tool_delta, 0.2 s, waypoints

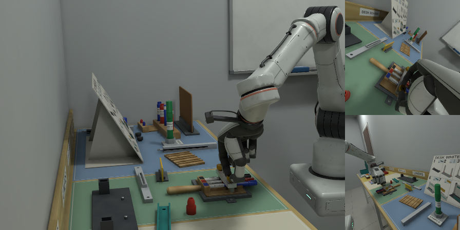R 145 439 1180, 0 100 -1, -18 1 98, 8, tips 23 44 154, 26 85 156, 9 63 98, -14 59 88, -30 57 80. Base. Camera 483, -1 21 98, 100 3 0

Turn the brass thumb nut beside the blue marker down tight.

R500500500500500500507t498496500i502505500m500500500r500500500l500500500 B500500500
